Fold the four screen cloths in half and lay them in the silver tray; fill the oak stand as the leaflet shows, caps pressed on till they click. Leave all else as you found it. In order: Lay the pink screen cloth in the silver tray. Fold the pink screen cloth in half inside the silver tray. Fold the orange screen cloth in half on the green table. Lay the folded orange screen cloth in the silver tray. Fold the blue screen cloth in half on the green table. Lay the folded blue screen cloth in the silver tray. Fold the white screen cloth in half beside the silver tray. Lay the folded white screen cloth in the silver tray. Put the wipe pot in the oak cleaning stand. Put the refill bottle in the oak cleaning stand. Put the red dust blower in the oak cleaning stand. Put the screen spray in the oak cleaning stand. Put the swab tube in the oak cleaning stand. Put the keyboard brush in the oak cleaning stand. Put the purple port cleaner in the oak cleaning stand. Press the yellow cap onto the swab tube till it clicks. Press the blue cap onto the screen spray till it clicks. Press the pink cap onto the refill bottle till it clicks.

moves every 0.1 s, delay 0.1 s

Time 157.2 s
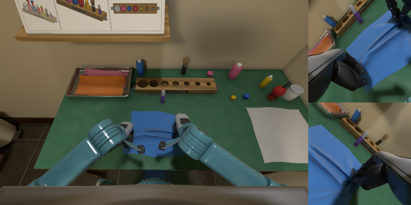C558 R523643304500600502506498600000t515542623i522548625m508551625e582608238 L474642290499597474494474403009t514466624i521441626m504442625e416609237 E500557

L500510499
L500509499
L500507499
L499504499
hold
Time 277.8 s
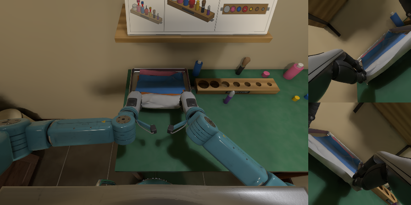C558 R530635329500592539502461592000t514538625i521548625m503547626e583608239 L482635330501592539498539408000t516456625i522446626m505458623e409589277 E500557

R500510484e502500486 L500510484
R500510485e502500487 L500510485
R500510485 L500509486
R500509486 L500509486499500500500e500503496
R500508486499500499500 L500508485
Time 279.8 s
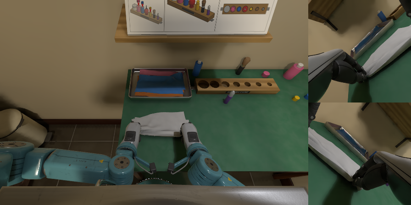C558 R529645301501594534502466594000t514538625i521548625m503547626e587606217 L481645302500594535498535406000t516456625i522446626m505458623e408597265 E500557

hold
Lt504466481i497526487
Lt502475487i498519490m500501497
Lt500494496i499506496m500491502
Lt500508500i500497499m499486503
Lt500511501i501498499m500489502
Lt499512501i500498499m500487502
Lt500505500i500498500m500494500
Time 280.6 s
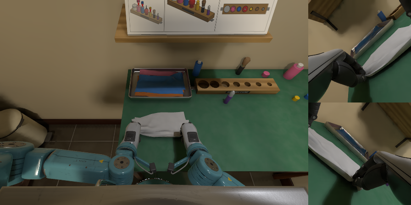C558 R529645301501594534502466594000t514538625i521548625m503547626e587606217 L481645302500594535498535406000t515460624i521443625m504447625e408597265 E500557

Lt500501500m500497500
Lt500502500i500497500m500497500
Lt500503500i500496500m500497500
hold
hold
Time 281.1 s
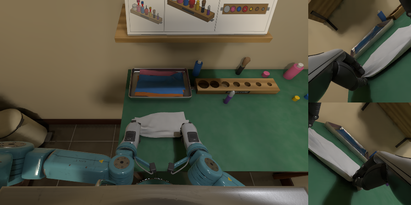C558 R529645301501594534502466594000t514538625i521548625m503547626e587606217 L481645302500594535498535406013t515467624i521439625m504439625e408597265 E500557

Lt500503500i500497500m500497500
Lt500504500i500496500m500495500
hold
hold
L500500500499500500500t500501500
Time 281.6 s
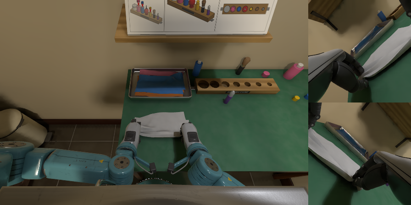C558 R529645301501594534502466594000t514538625i521548625m503547626e587606217 L481645302500594535498535406023t515472624i521434625m504434625e408597265 E500557

L500499498
L500497497498500500500t500501500i500499500
L500495495496500500500
L500494494495500500500t500501500
L499493495494500500500
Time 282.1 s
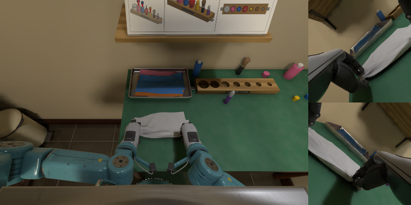C558 R529645301501594534502466594000t514538625i521548625m503547626e587606217 L481643300501595530498530405025t515473624i521433625m504433625e407597265 E500557

L499493497494500500500i500499500m500499500
L499492501493499500500t501496500i500502500m500501500
L499492505493500500500t500499500i500501500
L499490510492500500500t500498500i500501500m500501500
L498489512491500501500t501494499i500504499m500502500
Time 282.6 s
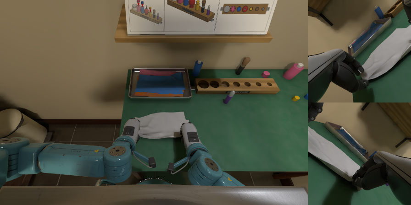C558 R529645301501594534502466594000t514538625i521548625m503547626e587606217 L481640300501598519498519402022t515471624i521434625m504434625e406595267 E500557

L498489512491500500500t500499500i501500500m500499500e499489514
L498490512492500500500t500497499i500502500m500501500
L498492510494500500500t500502500i500498500m500499500
L498495507496500500500t500497500i500502500m500502500
Lt500493498i500504499m500503499
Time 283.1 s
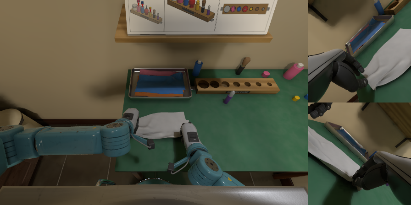C558 R529645301501594534502466594000t514538625i521548625m503547626e587606217 L480635305500600505498505400019t515468623i521435625m504434625e406590273 E500557

Lt501490497i500507498m500504499
L500500500t500505501i500499501m500500501
hold
L501501501499500500500
L505504507496500500500
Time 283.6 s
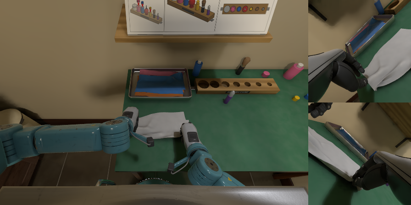C558 R529645301501594534502466594000t514538625i521548625m503547626e587606217 L479634306500600504498504400017t515469624i521437625m504436625e405590273 E500557

L510507515493500500500
L515510521490500500500
L517512523489500500500
L516513521490500500500
L513512517493500500500
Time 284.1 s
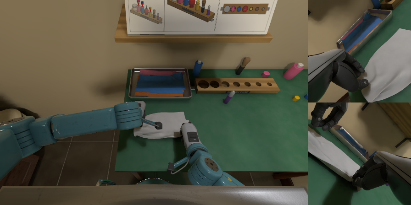C558 R529645301501594534502466594000t514538625i521548625m503547626e587606217 L486639314500599488498488401019t515470624i521436626m504436626e413589278 E500557

L509511511496500500500
L505510507
L503510504
L503510502e503500501
L503508501
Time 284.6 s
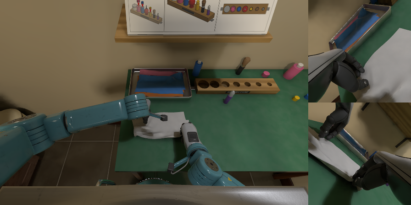C558 R529645301501594534502466594000t514538625i521548625m503547626e587606217 L490645319499598482498482402019t515470624i521436626m504436626e419590280 E500557

L502505502
hold
hold
L500502501i500498500m500499500
L499502502
L499501504i500497500m500498500
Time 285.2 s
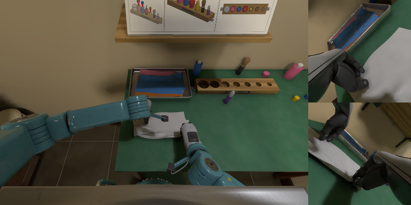C558 R529645301501594534502466594000t514538625i521548625m503547626e587606217 L491647320500598483498483402018t515470624i521438625m504437625e420590281 E500557

L499501506
L499501507i500496501
L498501507m500498501
L498500508
L498501509i500495502
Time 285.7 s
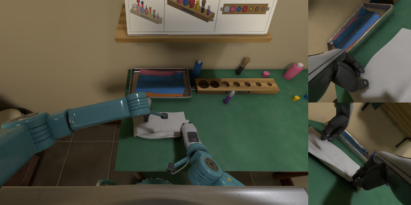C558 R529645301501594534502466594000t514538625i521548625m503547626e587606217 L490647322500598483498483402019t515470624i521438624m504436625e421589282 E500557

L498501509
L498501508
L498501507i500494501
L499501506
L499501504i501494501
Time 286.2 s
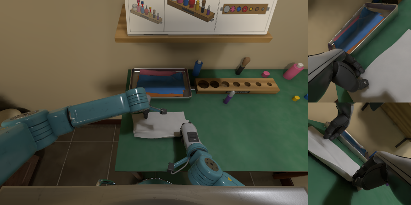C558 R529645301501594534502466594000t514538625i521548625m503547626e587606217 L490647326500598483498483402019t515470624i521437625m504435625e421588283 E500557

L499501503
Li501494501
hold
hold
hold
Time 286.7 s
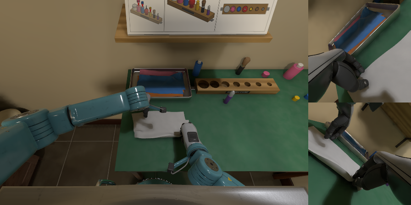C558 R529645301501594534502466594000t514538625i521548625m503547626e587606217 L489647328500598483498483402020t515471624i522436625m504435626e421588283 E500557

L499496499501500500500t500501501i500493502
L499491498502500500500t500502500i500492501
L500488496502500500500i499498500m500499500
L499488493503500500500t500502500i499502499m500498500
L497490488503500500500i500503499
L496494482504500500500t500502500m500498499
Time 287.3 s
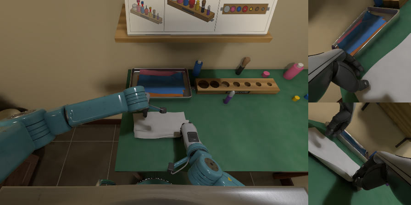C558 R529645301501594534502466594000t514538625i521548625m503547626e587606217 L489642326500599486498486401026t515472624i521430626m504434626e419588282 E500557

L494496475505500500500m500499500e488503491
L493497469505500500500t500502500i500499500m500498500e486504489
L492497467506500500500e486506486
L492498467506500500500t500502500i500498500m500498500e488507485
L493498471505500500500t500502500
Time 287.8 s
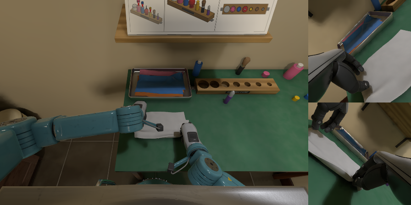C558 R529645301501594534502466594000t514538625i521548625m503547626e587606217 L486640313500600496498496400029t515475624i521431625m504431625e412590277 E500557

L494500477504500501500
L497502485503500501500
L498505491503500500500
L499507493502500500500
L499508495502500500500
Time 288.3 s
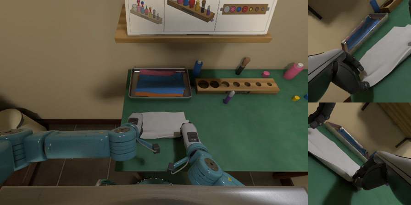C558 R529645301501594534502466594000t514538625i521548625m503547626e587606217 L483640302500600504498504400032t515477624i521430625m504430625e409593271 E500557

L500508498
L500509500
L500508500
L500507500
L500505500
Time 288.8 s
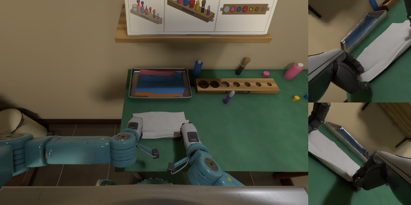C558 R529645301501594534502466594000t514538625i521548625m503547626e587606217 L483645301500600506498506400032t515477624i521430625m504430625e409594269 E500557

L500503500
L500502500
hold
hold
hold
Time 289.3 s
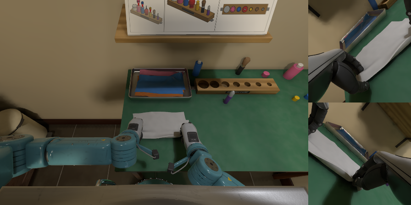C558 R529645301501594534502466594000t514538625i521548625m503547626e587606217 L483646301500600505498505400032t515477624i521430625m504430625e409595269 E500557

Lt500494500i500505500m500505500
hold
Lt500495500i500505500m500505500
Lt500495500i500505500m500505500
Li500505500m500505500
Lt500496500i500505500m500505500
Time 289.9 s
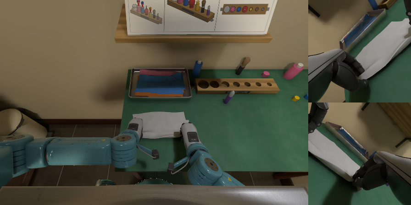C558 R529645301501594534502466594000t514538625i521548625m503547626e587606217 L483646301500600506498506400018t515469624i521437625m504437626e409595269 E500557

Lt500495500i500505500m500505500
Lt500495500i500505500m500505500
Lt500495500i500505500m500506500
Lt500495500i500506500m500506500
Lt500495500i500506500m500506500
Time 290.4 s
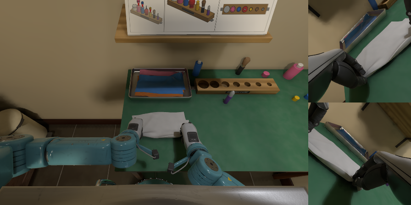C558 R529645301501594534502466594000t514538625i521548625m503547626e587606217 L483646301500600506498506400003t515463625i521445626m504445626e409595269 E500557

Lt500495499i500506499m500506499
Lt500492499i500507498m500507499
Lt501489496i499508497m500504497
Lt502475490i498516493m501509495
Lt504463482i496524488m502513492
Lt504460479i494525487m502515492
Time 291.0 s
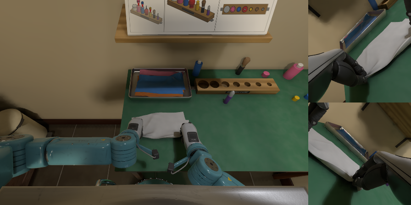C558 R529645301501594534502466594000t514538625i521548625m503547626e587606217 L483646301500600506498506400000t516462625i524449626m504448626e409595269 E500557

hold
hold
Li496526487
Lt506466481i495527486
Lt505473484
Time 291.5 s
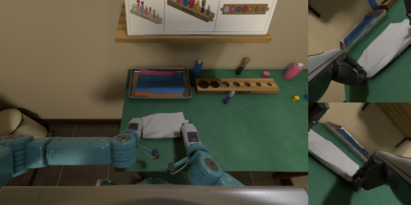C558 R529645301501594534502466594000t514538625i521548625m503547626e587606217 L483646301500600506498506400000t514450622i522451625m503456623e409595269 E500557

Lt506473485
L499503500
Lt507475486m502507496
hold
hold
hold
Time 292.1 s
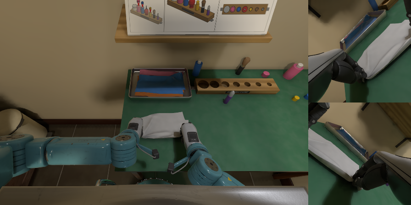C558 R529645301501594534502466594000t514538625i521548625m503547626e587606217 L483646301500600506498506400000t514446621i522454624m504456623e409595269 E500557

R500498500 L499501500
R500497501 L499499500501500500500
R500495501 L499495501503500500500
R500494501 L499493501503500500500
R500493502 L500491502503500500500e499497504
R500493502 L500491502504500500500e500497505
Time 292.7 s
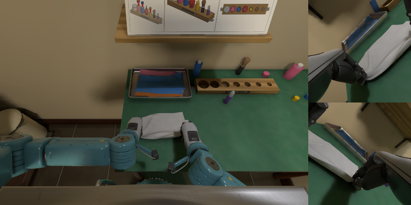C558 R529643301501594534502466594000t514538625i521548625m503547626e587606217 L483644301500600509498509400000t513445620i522454624m505461620e408595269 E500557

R500493502 L499491502504500500500
R500492502 L499491501503500500500t502508503i499498500m499490505
R500491503 L500490503503500500500
R500491503 L500490504503500500500t503501501i499504498m500492504
R500490505 L499490505503500500500t503489494i498513494m500497502
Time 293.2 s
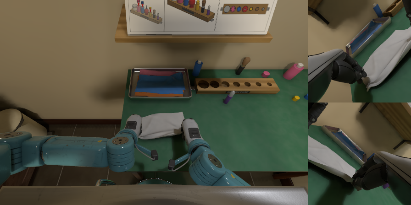C558 R529639303501594534502466594000t514538625i521548625m503547626e587606219 L482639303500599515498515401000t514446620i522451625m505460620e408593270 E500557

R500489506 L499490505503500500500t502493495i499511496m499496503
R500489506 L499489506503500500500t501499498i500506498m499494504
R500489506499500500500 L499489507503500500500t500505501i500501500m498492506
R500489507 L499489507503500500500t498511503i499496501m498491506
R500490507 L500490507t498510502i500497501
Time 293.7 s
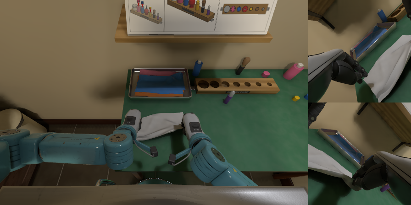C558 R529633305501594534502466594000t514538625i521548625m503547626e586607222 L482633306501598520498520402000t515446619i524452625m505460620e407592271 E500557

R500491506 L500491506502500500500t498509502
R500492505 L500493505502500500500t497507501i501499500m497490506
R500494503499500500500 L499495504
R501496502 L500497503501500500500i502498501m497490507
L500499501t496507501
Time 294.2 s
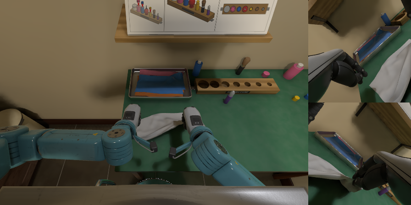C558 R529629308501595533502467595000t514538625i521548625m503547626e585608225 L482629309501597524498524403000t514448618i524452625m505462619e407591273 E500557

Lm496489507
hold
L500500500t495507501i502496501
R500500501
R500500502 B498500500
R499500505 B495500500
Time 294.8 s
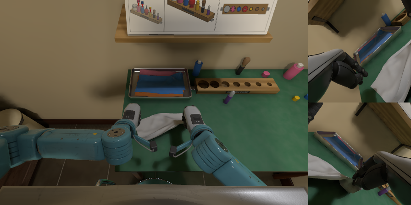C558 R529628309501595532502468595000t514538625i521548625m503547626e585608226 L482628310501597524498524403000t515449617i525453625m505463619e407591273 E500557

R499500507e500500508 Lm495488508 B492500500
R500500510e501500510 B490500500
R501500512 B488500500
R500500514 B487500500
R499500514 B487500500
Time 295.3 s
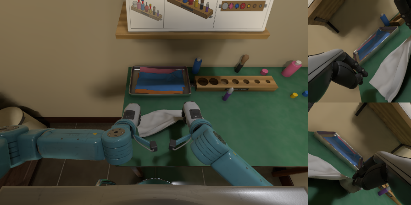C558 R529628314501595532502468595000t514538625i521548625m503547626e585608230 L482628310501597524498524403000t515450617i525453625m505463619e407591274 E500557

R500500513 Lm494488508 B487500500
R500500512 B488500500
R500499510 B490500500
R500500508 B493500500
R500500505 B496500500
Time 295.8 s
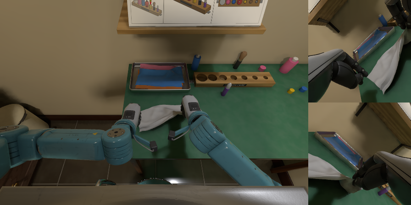C558 R529628320501595532502468595000t514538625i521548625m503547626e583609235 L482628310501597524498524403000t515450617i525453625m505463619e407591274 E500557

R500500502
Lm493487508
hold
hold
hold
R500500500 L501502499501500500500t495504500i502495502m493489508
